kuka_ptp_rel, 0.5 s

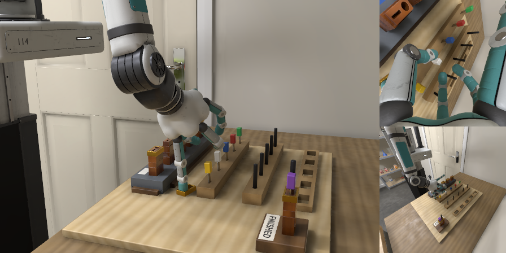R joints 14 50 116 75 53 -90, 519 89 111, 14 76 -64, 97 3 24, 38, tips 0 -27 146, 113 -37 129, 16 22 147, -16 22 146, -110 -36 132. Torso joints 809. Base. Camera 853 -639 343, -44 86 -25, 89 46 -1

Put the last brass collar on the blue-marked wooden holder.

PTP_REL {A1 9.55, A2 1.13, A3 -3.30, A4 -9.99, A5 3.21, A6 1.36}
GRIP(38.3)
SET_little({little_x -0.8, little_y -0.2, little_z -0.9})
